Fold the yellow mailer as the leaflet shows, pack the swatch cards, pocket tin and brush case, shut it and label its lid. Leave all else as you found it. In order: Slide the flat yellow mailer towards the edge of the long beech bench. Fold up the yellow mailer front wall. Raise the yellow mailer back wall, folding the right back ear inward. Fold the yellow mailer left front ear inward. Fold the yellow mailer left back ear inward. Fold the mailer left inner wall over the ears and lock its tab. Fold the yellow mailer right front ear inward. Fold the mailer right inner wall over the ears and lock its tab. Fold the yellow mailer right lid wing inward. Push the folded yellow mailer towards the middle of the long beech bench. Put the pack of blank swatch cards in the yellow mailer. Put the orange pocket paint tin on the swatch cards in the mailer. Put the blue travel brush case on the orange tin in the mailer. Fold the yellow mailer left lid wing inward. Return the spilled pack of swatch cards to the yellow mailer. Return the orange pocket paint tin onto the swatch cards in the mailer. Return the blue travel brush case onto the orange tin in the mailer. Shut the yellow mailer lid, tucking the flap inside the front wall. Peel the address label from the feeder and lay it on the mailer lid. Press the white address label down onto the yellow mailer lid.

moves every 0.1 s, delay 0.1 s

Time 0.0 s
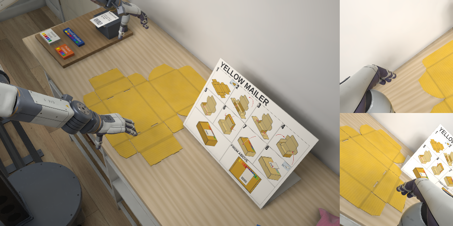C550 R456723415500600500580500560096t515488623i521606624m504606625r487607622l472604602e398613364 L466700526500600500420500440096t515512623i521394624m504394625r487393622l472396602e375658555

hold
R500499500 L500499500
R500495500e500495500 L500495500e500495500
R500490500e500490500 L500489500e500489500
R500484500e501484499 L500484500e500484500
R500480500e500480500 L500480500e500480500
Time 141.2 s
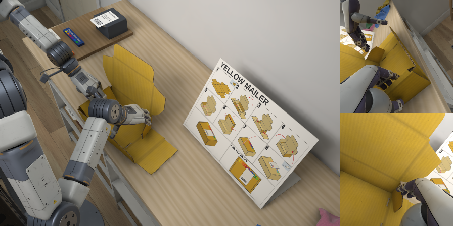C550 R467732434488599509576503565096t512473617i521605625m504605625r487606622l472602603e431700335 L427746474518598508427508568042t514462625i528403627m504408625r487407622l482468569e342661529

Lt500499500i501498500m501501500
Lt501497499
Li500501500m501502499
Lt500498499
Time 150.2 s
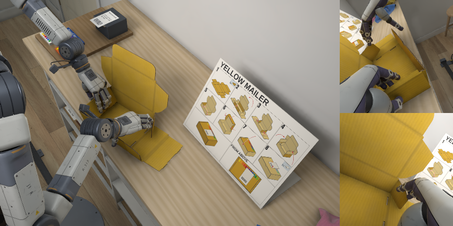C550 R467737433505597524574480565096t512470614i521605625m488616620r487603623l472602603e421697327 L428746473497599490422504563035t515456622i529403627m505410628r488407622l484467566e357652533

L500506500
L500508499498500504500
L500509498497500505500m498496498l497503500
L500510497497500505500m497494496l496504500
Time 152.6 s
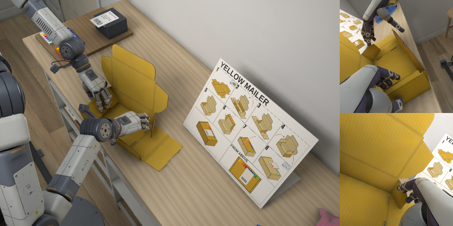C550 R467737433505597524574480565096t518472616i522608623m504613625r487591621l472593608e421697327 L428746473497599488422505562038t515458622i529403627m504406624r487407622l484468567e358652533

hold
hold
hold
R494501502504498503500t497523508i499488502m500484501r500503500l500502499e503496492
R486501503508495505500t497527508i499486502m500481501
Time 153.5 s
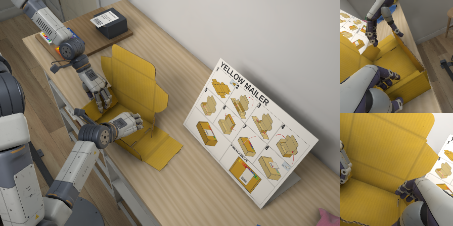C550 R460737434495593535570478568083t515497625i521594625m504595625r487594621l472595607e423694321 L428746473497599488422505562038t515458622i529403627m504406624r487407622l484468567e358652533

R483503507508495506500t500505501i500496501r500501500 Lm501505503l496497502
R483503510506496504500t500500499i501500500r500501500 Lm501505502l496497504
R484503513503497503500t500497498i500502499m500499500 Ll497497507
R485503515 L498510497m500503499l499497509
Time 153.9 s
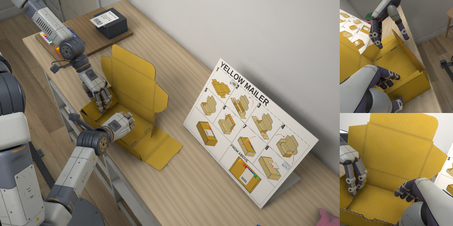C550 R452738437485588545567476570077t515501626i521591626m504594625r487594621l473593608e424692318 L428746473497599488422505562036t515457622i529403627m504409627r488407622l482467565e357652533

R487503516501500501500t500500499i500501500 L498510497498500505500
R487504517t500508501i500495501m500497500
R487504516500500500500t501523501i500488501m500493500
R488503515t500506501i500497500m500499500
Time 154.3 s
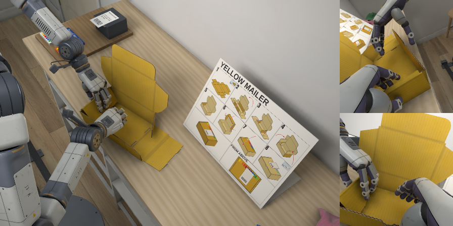C550 R445738443483587546566475571078t515500625i521592626m504593625r487594621l473593608e419696323 L428746473498599488421506561036t515456622i529403627m504409626r488407622l484466569e357652533

R493502511t500495499i500505499m500502500
Rt500488498
R504501504t500492499
R506500505m500501500
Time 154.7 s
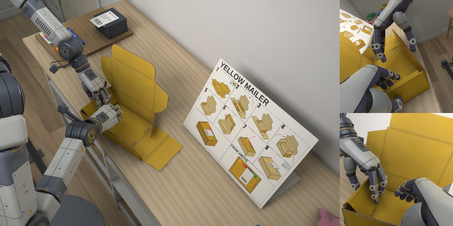C550 R441739447483587546566475571074t515503625i521592625m504592626r487594621l473593608e415698327 L428746473498599488421506561036t515456622i529403627m504409626r488407622l484466569e357652533

R507499507
R508499507t500501500
R507500507t500501500
R507500507
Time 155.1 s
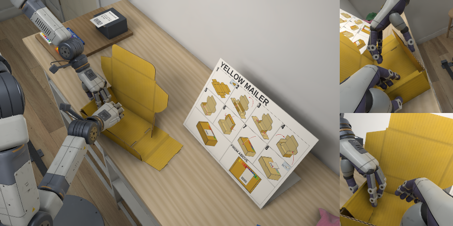C550 R443738449483587546566475571079t515499624i521593625m504593626r487594621l473593608e417699329 L428746473498599488421506561036t515456622i529403627m504409626r488407622l484466569e357652533

hold
Rt501505501 Lm500499499l498502498
Rt501507501 Lm499498498l498503496
Rt502508501 Lm499498498l498503495
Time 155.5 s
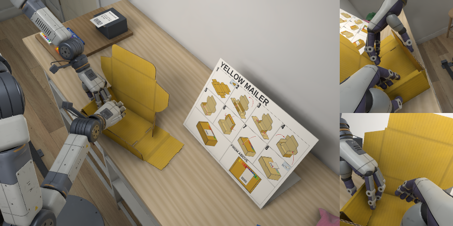C550 R444738451483587546566476571083t514495624i521593625m504593626r487594621l473593608e418699331 L428746473498599488421506561035t515456622i529403627m504409626r488407622l484466569e357652533

R502501502t502507501
Rt502506501 L497510498l499500500
Lm501501501l500498505
hold
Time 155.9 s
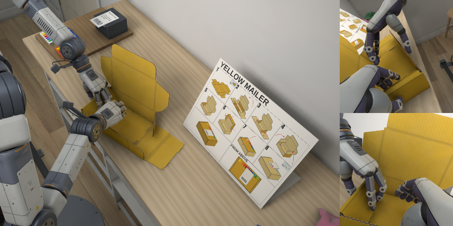C550 R444738451483587546566476571078t515500624i521593625m504593626r487594621l473593608e418699331 L429746473496599488422504562038t515457622i529403627m503406624r488407622l482469564e358652533

hold
hold
R501501499500499500500t501501500i500493500m500494500r500494500l500494501
R501502497t500499500i500487500m500488500r500488500l500488501
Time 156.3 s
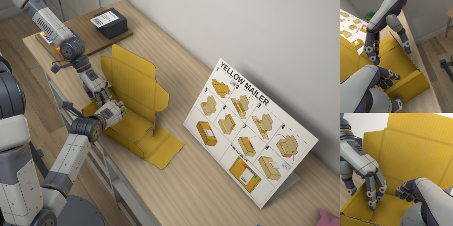C550 R444738451483587546566475571077t515501625i521593625m504593626r487594621l473593608e418699331 L429746472496599488422504562037t515457622i529403627m504407625r488407622l484468566e358652532

R500502495500498501500i500487501m500488500r500488500l500487501
R500502493i500489500m500488500r500488500
R499498491500499500500t500506500i500499500m500501500r500495500l499500499
R499492489499499499500t501522499i500493499m500499499r500497500l499500500
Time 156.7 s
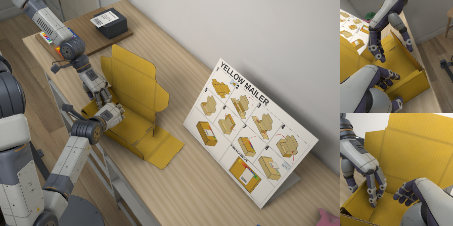C550 R444738449482587546565476572064t515501625i521579626m504580626r487581621l473579609e420698328 L429746472496599488422505562037t515457622i529403627m504407625r488407622l484468566e358652533

R512481490498494496500t500508500i500498500m500497500r500498500l500499500
R526473493496488492500t500510500l500498500
R534479498493480487500t500502500i500499500m500499500r500496500l500496500 Lt500496499m500502501l498499502
R532491500491475483500t500510499i500496500m500500499r500499500l500499500 Lt500497499m499504501l498498503
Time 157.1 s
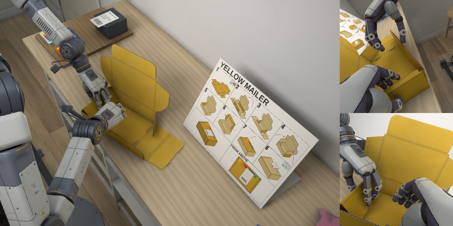C550 R447731444484589542557474578048t515513625i521575625m504577625r488577622l473578609e430694323 L429746472497599488422505562037t515456622i529403627m504407625r488407622l484468567e358652532

R531498501490473481500t500503500i500501500m500499500 Lm499505501l498498505
R528500501490473481500t500510498i500496499m500495499 Ll498497506
R528500501490473481500t500498500i500502500m500498500l500501500 Lt500498500m500504500l498497508
R529501501490473481500 Lm501503499
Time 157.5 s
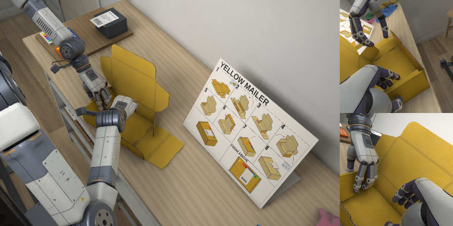C550 R460729443496596526518475595039t515520624i521574625m504576625r487576622l473577609e460683326 L428746472497599488421505562036t515456622i529403627m503409626r488407622l483467567e358652533

R529501501491473482500
R528501501492472482500
R527503500494471482500i500501500
R526504498497470482500
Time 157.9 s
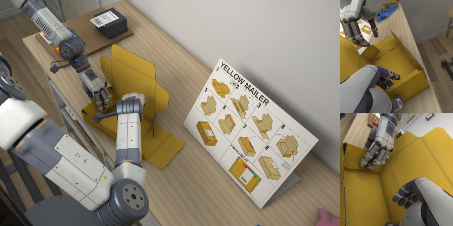C550 R471729443514598515475489596041t515518624i521575625m504575625r487576622l473578609e477670333 L428746473497599488421505561035t515456623i529403627m504410625r488407622l484467569e357652533

R524506496502470484500
R522509495505471486500
R520518495507474489500
R516528497507479491500
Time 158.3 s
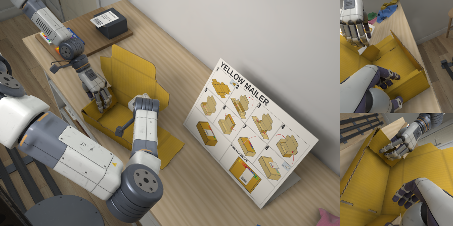C550 R481731442529592526437498578042t515518624i521575625m504575625r487576622l473578609e484661335 L428746473498599488421506561035t515456622i529403627m504410625r488407622l484467570e357652533

R510534499505486494500
R504534502503493496500
R502524502
hold
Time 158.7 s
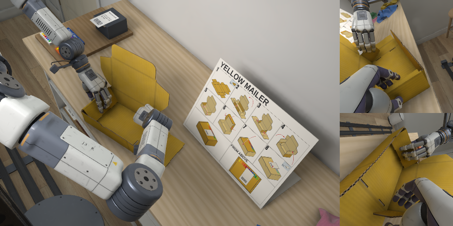C550 R485742441531587539422500563042t515518624i521575625m504575625r487576622l473578609e483665337 L428746473498599488421506561035t515456623i529403627m504410625r488407622l484467570e357652533

R502502501
hold
hold
R502501508t500505500i500495500m500496500r500495500l500495500
R501501513
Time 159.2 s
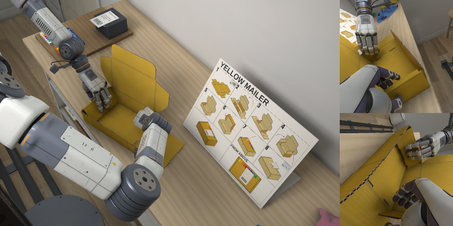C550 R485745441532587539422500562042t515518624i521575625m504575625r487576622l473578609e482666337 L428746473498599488421506561035t515456623i529403627m504410625r488407622l484467570e357652533

R497501511m500496500r500495500
R493501505t500504500i500495500m500496500r500495500l500495500
R491500502t500504500m500496500r500495500l500495500
R491501502i500495500m500496500r500495500l500495500
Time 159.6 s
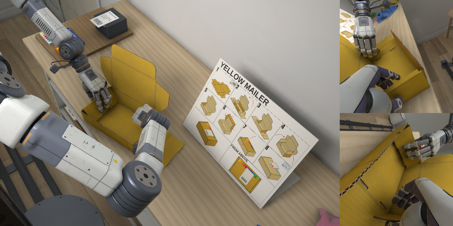C550 R483745445532587539422501562032t515523624i521570625m504570625r488570622l473572609e483667340 L428746473498599488421506561035t515456623i529403627m504410625r488407622l484467570e357652533

R493501503t500504500i500495500m500496500r500495500l500495500
R495501504t500504500i500495500m500496500r500495500l500495500
R498501503t500504500i500495500m500496500r500495500l500495500
Rt499505500i500495500m500496500r500495500l500495500
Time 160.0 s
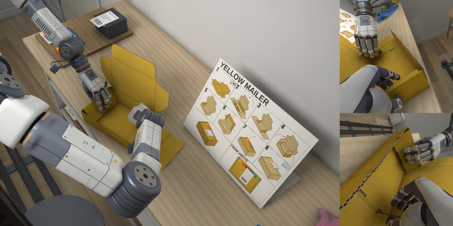C550 R479744445532586539422500562022t516527624i521564625m504565625r488563622l472566609e482668340 L428746473498599488421506561035t515456623i529403627m504410625r488407622l484467570e357652533

R503502500t499505500i500495500m500496500r500495500l500495500
R504501500t500505500i500495500m500496500r500495500l500495500
R505501499t500505500i500495500m500496500r500495500l500495500
R505501499t500505500i500495500m500496501r500495500l500495500
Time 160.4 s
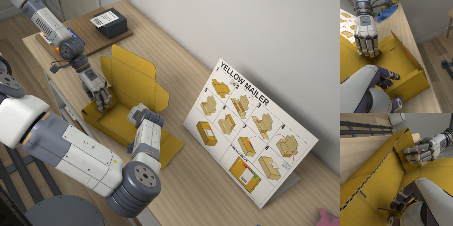C550 R479745445532587539422500562012t515532625i521558625m504560625r487557622l472560609e482668340 L428746473498599488421506561035t515456623i529403627m504410625r488407622l484467570e357652533

Rt500506500i500494500m500496501r500495500l500495500
R503502500t500506500m500495500
Rt500501500m500494500r500499500
Rt500507498i500496499m500498499r500498499l500496500
